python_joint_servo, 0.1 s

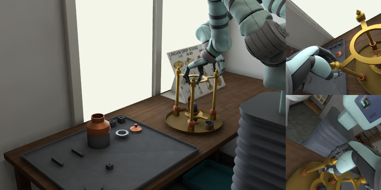R joints 114 36 -126 88 -41 82 26, 393 -94 247, 0 0 -100, -95 31 0, 19, tips 12 22 104, 20 53 105, 5 56 105. L joints 138 19 -135 123 96 -58 171, 394 89 247, 0 1 -100, -83 -55 0, 20, tips 13 -23 104, 20 -56 105, 5 -56 105. Torso joints 328. Base. Camera -377 1194 698, 65 -67 -36, -72 -70 0
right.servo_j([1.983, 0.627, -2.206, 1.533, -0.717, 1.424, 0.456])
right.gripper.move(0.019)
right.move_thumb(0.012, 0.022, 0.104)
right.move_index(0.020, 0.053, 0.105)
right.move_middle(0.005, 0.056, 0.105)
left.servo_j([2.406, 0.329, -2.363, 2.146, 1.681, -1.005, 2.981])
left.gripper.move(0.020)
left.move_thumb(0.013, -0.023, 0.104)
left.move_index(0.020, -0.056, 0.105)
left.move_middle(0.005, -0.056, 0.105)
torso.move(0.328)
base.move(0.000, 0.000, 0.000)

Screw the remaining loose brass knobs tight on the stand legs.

right.servo_j([1.989, 0.752, -2.224, 1.664, -0.522, 1.115, 0.825])
right.gripper.move(0.004)
right.move_thumb(0.013, 0.030, 0.102)
right.move_index(0.020, 0.050, 0.104)
right.move_middle(0.006, 0.051, 0.103)
left.servo_j([2.297, 0.538, -2.330, 2.268, 1.237, -1.035, 2.825])
left.gripper.move(0.005)
left.move_thumb(0.013, -0.033, 0.102)
left.move_index(0.019, -0.051, 0.104)
left.move_middle(0.005, -0.051, 0.104)
